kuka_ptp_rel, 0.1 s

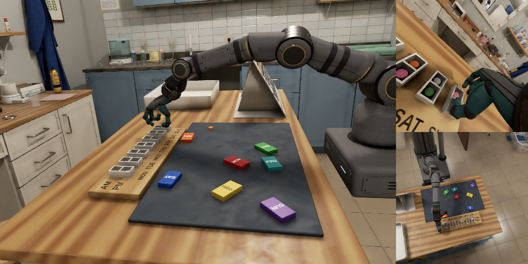R joints -8 60 -26 49 25 38 -3, 712 -45 30, 0 0 -100, 98 -19 0, 16, tips 14 20 91, 14 61 91, 6 37 61. Torso joints 503. Base. Camera 417 822 332, 17 -92 -34, -99 -16 -6

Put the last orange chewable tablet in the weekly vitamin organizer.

GRIP(15.2)
